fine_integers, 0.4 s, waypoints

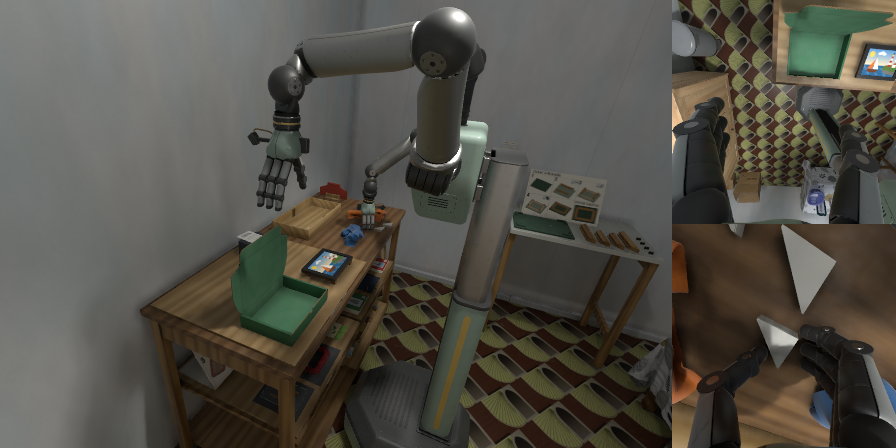R 447 -493 19, 3 -4 -100, -54 84 -6, 38, tips 0 -29 145, 23 26 147, 0 27 147, -23 27 147. L 366 445 523, 0 0 -100, 0 -100 0, 126, tips 0 76 145, 23 -74 147, 0 -74 147, -23 -74 147. Base. Camera -23 1080 798, 34 -84 -43, -91 -40 6
44651,-49276,1930,-8805,29928,-805,3762,0,-2859,14495,2303,2623,14659,0,2673,14659,-2303,2675,14654,36625,44480,52307,31411,-1,-39,12610,0,7572,14487,2303,-7407,14654,0,-7407,14654,-2303,-7407,14654,0,0,0

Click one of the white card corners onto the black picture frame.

44631,-49276,1538,-8807,29907,-808,3787,0,-2822,14471,2303,2817,14631,0,2712,14669,-2303,2683,14696,36607,44535,52288,31417,-3,-36,12610,0,7572,14487,2303,-7407,14654,0,-7407,14654,-2303,-7407,14654,-3,-17,-3
